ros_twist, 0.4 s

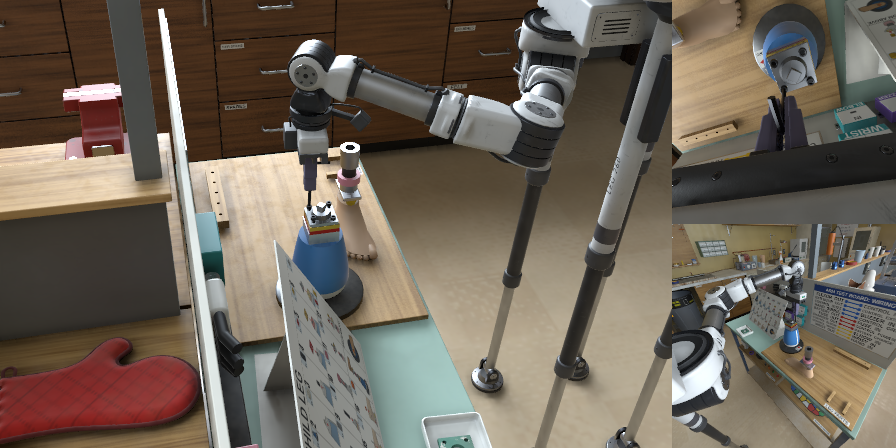R 755 169 1066, 1 -1 -100, 11 99 -1, 4. Base. Camera 988 1281 1865, -19 -76 -62, -97 23 3

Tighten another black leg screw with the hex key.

twist: {linear: {x: 0.001, y: 0.000, z: 0.015}, angular: {x: 0.00, y: 0.02, z: 1.51}}
gripper: {position: 0.000}
cmd_vel: {linear: {x: 0.000, y: 0.000}, angular: {z: 0.000}}
